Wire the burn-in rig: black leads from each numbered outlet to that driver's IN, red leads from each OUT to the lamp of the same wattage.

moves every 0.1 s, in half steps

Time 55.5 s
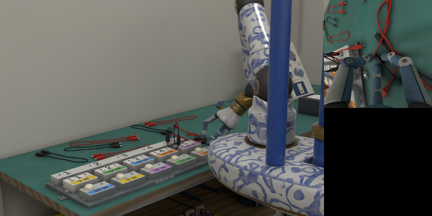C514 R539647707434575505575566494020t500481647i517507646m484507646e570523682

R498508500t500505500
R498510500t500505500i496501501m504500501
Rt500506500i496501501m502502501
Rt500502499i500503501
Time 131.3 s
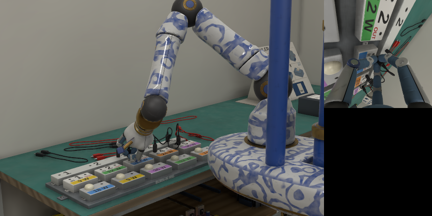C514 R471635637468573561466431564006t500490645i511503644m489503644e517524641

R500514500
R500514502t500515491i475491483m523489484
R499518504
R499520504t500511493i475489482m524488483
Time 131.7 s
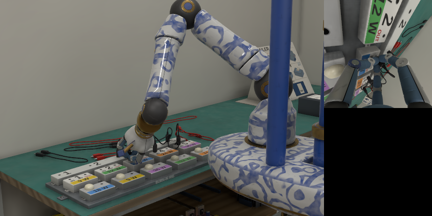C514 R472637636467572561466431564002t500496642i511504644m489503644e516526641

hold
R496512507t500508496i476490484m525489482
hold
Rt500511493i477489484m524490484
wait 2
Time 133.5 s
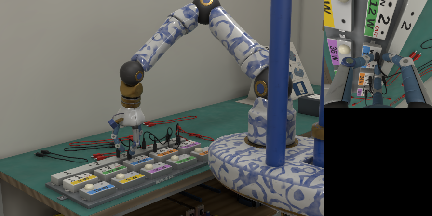C514 R471631638495599509454490588025t500480647i518510647m482510646e533524666

R496492507470500486500
hold
hold
hold
hold
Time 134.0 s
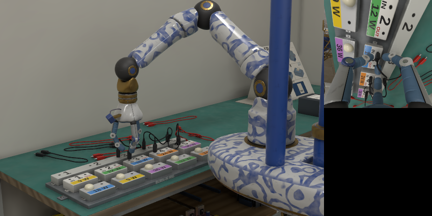C514 R471631639500600500453500589025t500480647i518510647m482510646e535529672

R500498498t500505500i495497500m504498500
R501498496500498500500
Rt500505500m504498500
R500500498t500505500i495497500m504498500
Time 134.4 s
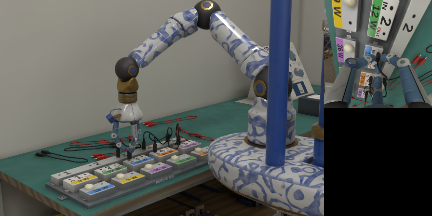C514 R471631638500600500453500588015t500485647i513508647m486508646e535529672

Rt500505500i495497500m504498500
Rt500505500i495497500m504497500
Rt500505500i495497500m504497500
Rt500505500i495497500m504497500
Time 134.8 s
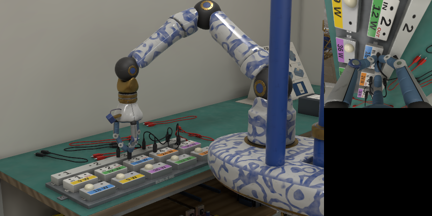C514 R471631638500600500453500588004t500491647i508505647m490506647e534529672

Rt500505500i495497500m501500500
Rt500506496i491495494m508495495
Rt500514492i482489488m518490489
R500502500t500519488i476486481m525486483
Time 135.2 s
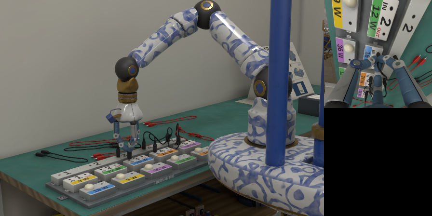C514 R470631638500600500453500588002t500493647i507504648m490506647e534529672

R500504500t500514493i482490488m518490489
R500508500t500515492i480488486m520488487
R500514500t500516491i478487484m522487485
R500520500t500518489i476486482m524486483
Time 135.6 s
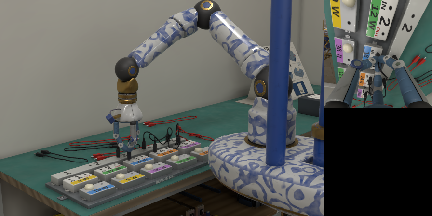C514 R470631639499600501453499588001t500494646i506505648m490506647e534529672

R502524498t500517490
R503530496
R503534496
hold
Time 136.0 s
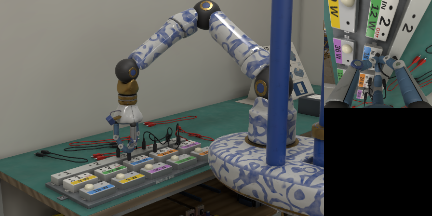C514 R470632638499600501453498588001t500495646i506505647m489507647e533529671

R502528498
R502520498
R502514498
R502512498
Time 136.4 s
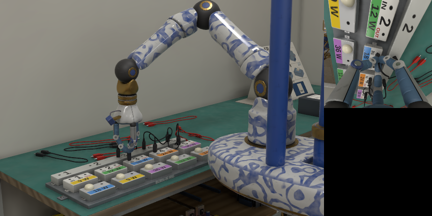C514 R470632638499600501453499588001t500495646i506505647m489507647e534529671

hold
R502512500
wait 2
R503510496
R503508495
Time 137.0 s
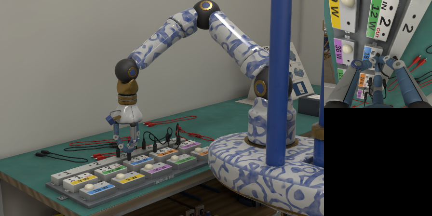C514 R470632638499600501453499588001t500495646i506506647m489507647e534529671

R503512496
R503518496
R503524496
R503530496
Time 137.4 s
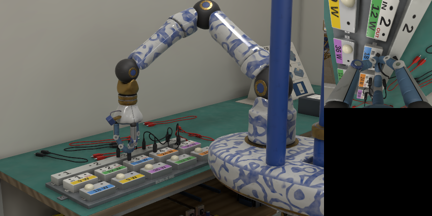C514 R470632638499600501453498588001t500495646i506506647m489507647e533529671

R503532496
hold
R502522498
R502512498e500514510
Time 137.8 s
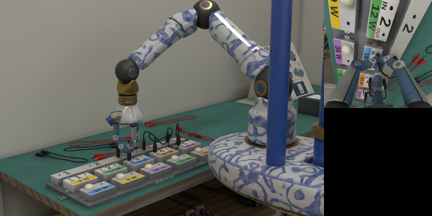C514 R470632638499600502453498588001t500495646i506506647m489507647e533529670

hold
R503510496
hold
hold
R502506498t500513492i480486485m523486486
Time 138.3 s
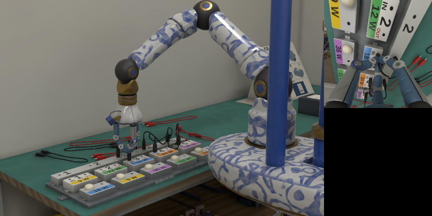C514 R470632638499600501453499588001t500495646i506506647m489507647e534530671

R500498500t500502496i492493492m512493492
R500488500t500490500i506501498m499500498
R500476498t500486501i511505499m494503499
R500460498t500486502i512507501m493505500
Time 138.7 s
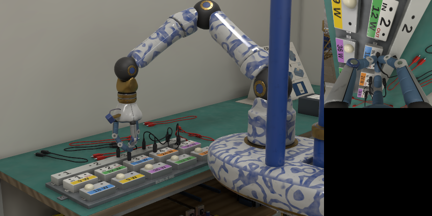C514 R470629638500600500453500588008t500487646i509505645m489506645e535528671

R502452500t500492501i508505501
R501446506504492501500t500498500i503502501m497502501e521478496
R501442515509480504500e525478497
R500448541516464503500t500501500
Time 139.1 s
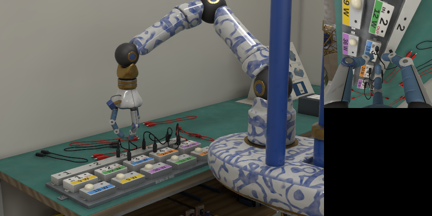C514 R470618639498600503447496585024t500480647i517510647m483510647e539523670

R501460566518450500500
R499476586515444487500
R499490596511444476500
R496502593501446464500e467554530
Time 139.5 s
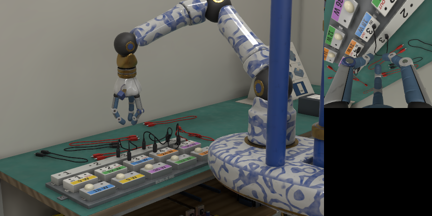C514 R470612656502599513418494557024t500480647i517510647m483510647e542525673

R497506585495452456500e449564522
R496508571489458453500e435568507
R497504556487464453500e430568494
R498500540486470456500e432556482
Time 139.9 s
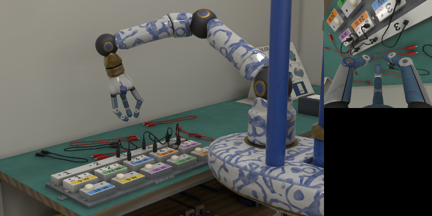C514 R469612672530595511408527528024t500480647i517510647m483510647e530539676

R497496526487476465500e441536470
R498496512492486480500e462516474
hold
R502500500502498498500
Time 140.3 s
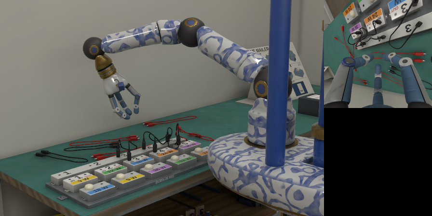C514 R469612675544589509411543515024t500480647i517510647m483510647e523543672

hold
R500500500 B501501500
B505508500
B512521500
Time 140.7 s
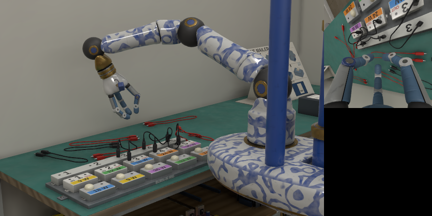C514 R469611675544589510411543515024t500480647i517510647m483510647e521543671

B519534501
B523541501
B522539501
B517531500
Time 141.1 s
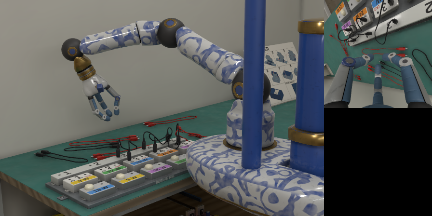C514 R450612671545589510411543515024t500480647i517510647m483510647e504543667

B509516500
hold
hold
hold
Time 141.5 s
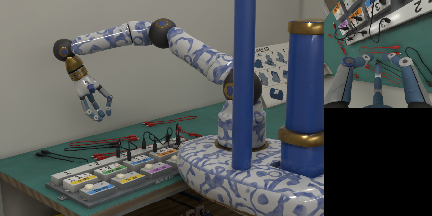C514 R446612670544589510411543515024t500480647i517510647m483510647e499543666

hold
hold
R495482503505492505500e502478488
R488472510511482508500e506460479
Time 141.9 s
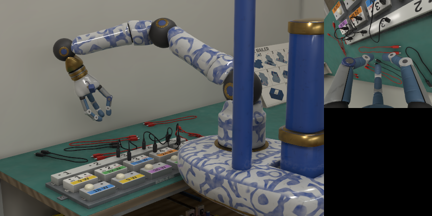C514 R446610670543589512410542514024t500480647i517510647m483510647e499541665

R483496525516470509500
R480536547519462506500
R483570562512460492500
R487588565502460478500
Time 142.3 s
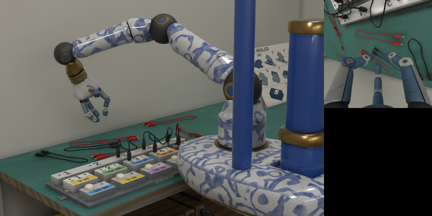C514 R442616679536588531408540495024t500480647i517510647m483510647e498541663

R489594565493464466500
R496588558486468458500
R507576546484474460500
R513564537484480466500
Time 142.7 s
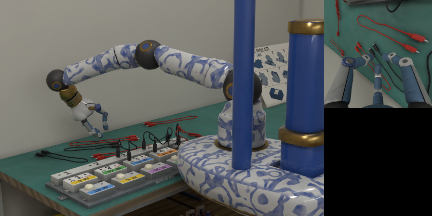C514 R441634692551579534426561470024t500480647i517510647m483510647e487562660

R515546527490488478500
R513530515496494489500
R511516508499496496500
R505508505
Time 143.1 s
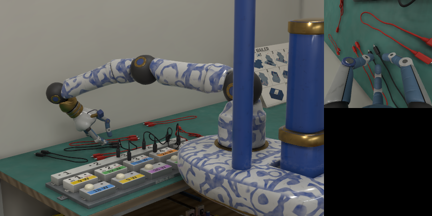C514 R444641696558574533435567463024t500480647i517510647m483510647e484571659

hold
hold
hold
R522504515500496500500e523484529
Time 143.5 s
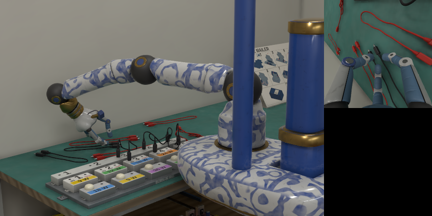C514 R444641696558574534436567463024t500480647i517510647m483510647e484571659

R544510527500492500500e541468551
R540520522
R523526509500498500500
R510526502
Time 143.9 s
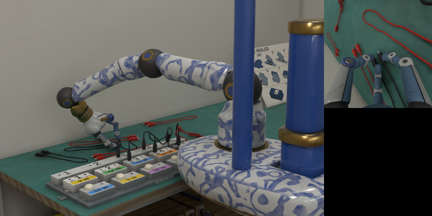C514 R451646700557574536437567460024t500480647i517510647m483510647e490567666

R506518501
hold
R502506500m500501500
hold
R502504500i501503501m501503501
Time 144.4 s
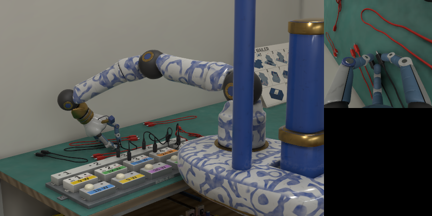C514 R452647700557574536437567460021t500480647i516507646m483508646e490568667

Rt500503500i498501501m502502501
R500506500t500505500i497500501m504500501
R500508500t500505500i496500501m504500501
R502510500t500505500i496500501m504500501
Rt500505500i498502501
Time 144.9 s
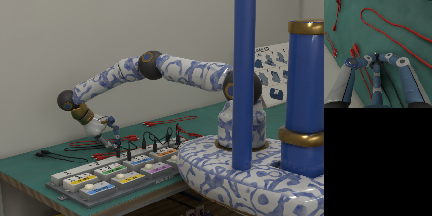C514 R451648700557574536437567461012t500486647i513504646m486504646e490569666

Rt500505500i501504501m500504501
Rt500501499i498503500m502503500
Rt500507496i488497495m512497495
Rt500515491i479492488m521492488
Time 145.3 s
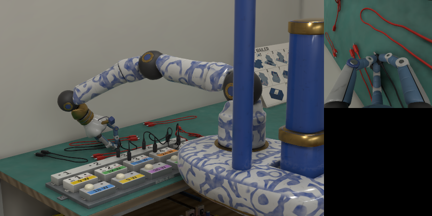C514 R452648700557574536437567461008t500489646i512503645m488503646e490569666

Rt500520488i473488482m527489482
Ri474489482
Rt500517490
hold
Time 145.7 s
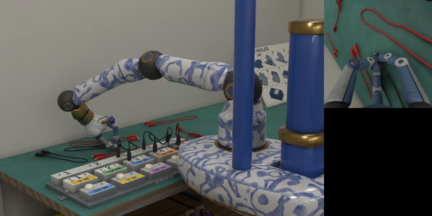C514 R452648700557574536438568461005t500492644i512502645m489502645e490569666

Ri473489481
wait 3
R500500500
R500492500t500514492i473490481m526491482
R498484500
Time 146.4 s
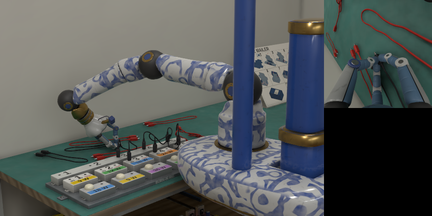C514 R452647700557574536437567461003t500494643i511503645m489502645e490568667

R498474500500500502500
R499462494510510510500t500510494i472490480m527490481
R497452483522522521500
R494448460535534531500i471490480m527491481e520436502
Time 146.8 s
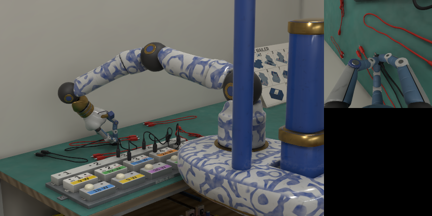C514 R451640699554576538430565471003t500495643i511503645m489503645e493560667

R489450434545544542500
R487454414547552550500
R485462401546556554500
R482470394542558557500e500440459
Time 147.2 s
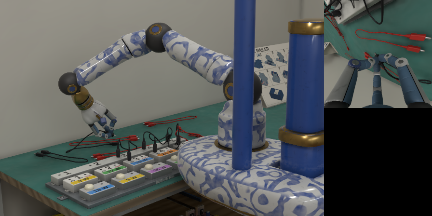C514 R449630682541578547409537517003t500495643i511503645m490503645e496544663

R480474386539558559500t500509495i470491479m528491481e497448454
R480476384537558560500e490454447
R480480384534560564500e486460440
R482486386528558565500m528492480
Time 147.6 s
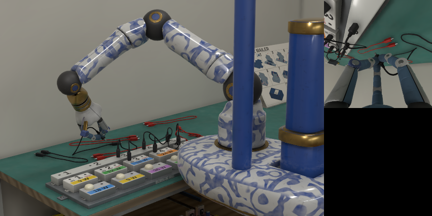C514 R445625658526580555420486559003t500495643i511503645m490503645e494534651

R482490386525558566500t501508496i470491479
R485494393522558566500i470492479
R485502403518554565500
R487514422513548558500e482500449
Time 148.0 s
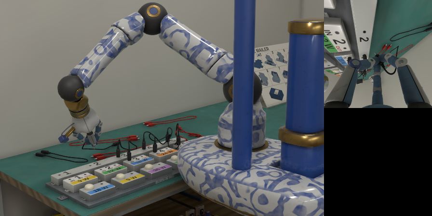C514 R441625636510579560466446577003t500495643i511503645m490503645e490529636

R490524439510542551500t501507496e482508460
R495528462507530538500t501507496e485510473
R497526483504518523500
R499518494
